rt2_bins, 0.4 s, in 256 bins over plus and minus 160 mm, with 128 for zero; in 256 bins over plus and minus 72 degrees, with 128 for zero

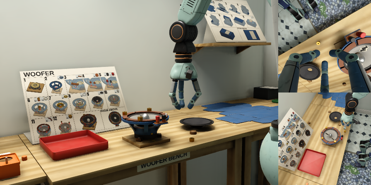R 365 54 138, 1 0 -100, 89 46 1, 28, tips 0 -22 146, 19 11 147, -19 11 147. Base. Camera -349 746 321, 81 -57 -14, -58 -82 -3

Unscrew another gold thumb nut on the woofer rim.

0 155 199 133 128 128 60 205 128 128 128 128 128 128 128 128 128 128 128 128
